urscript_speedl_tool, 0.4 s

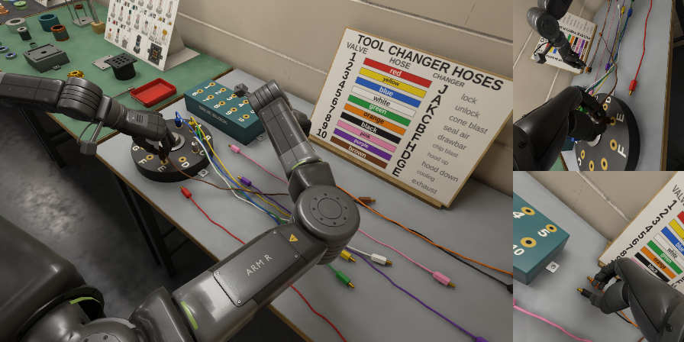R 85 587 658, 0 100 0, 66 0 75, 15, tips 15 32 124, 24 61 126, 6 62 125, -10 40 67, -21 39 60. L -243 562 596, 4 96 28, -100 6 -7, 7, tips 14 -34 125, 24 -58 126, 6 -55 125, -10 -43 56, -22 -42 51. Base. Camera 645, 0 73 68, 100 0 0

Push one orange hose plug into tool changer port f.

speedl(in_tool([0.000, 0.000, 0.000, 0.00, 0.00, 0.00]), a=5) # right
rq_move(215) # right
set_thumb([0.000, 0.000, 0.000]) # right
set_index([0.000, 0.000, 0.000]) # right
set_middle([0.000, 0.000, 0.000]) # right
set_ring([0.000, 0.000, 0.000]) # right
set_little([0.000, 0.000, 0.000]) # right
speedl(in_tool([0.004, 0.000, 0.021, 0.00, 0.01, 0.00]), a=5) # left
rq_move(255) # left
set_thumb([0.000, 0.000, 0.000]) # left
set_index([0.000, 0.000, 0.000]) # left
set_middle([0.000, 0.000, 0.000]) # left
set_ring([0.000, 0.000, 0.000]) # left
set_little([0.000, 0.000, 0.000]) # left
set_base([0.000, 0.000, 0.000])
